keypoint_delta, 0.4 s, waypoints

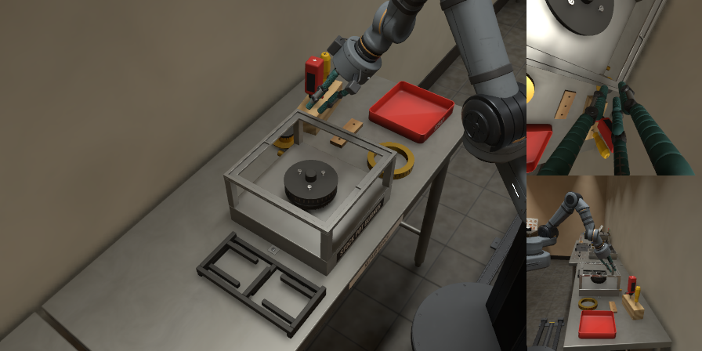R 77 866 1081, -55 82 14, -71 -38 -59, 25. Base. Camera 1087, -5 72 69, 100 7 0

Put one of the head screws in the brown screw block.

R442501441556521479574543467 B500500500
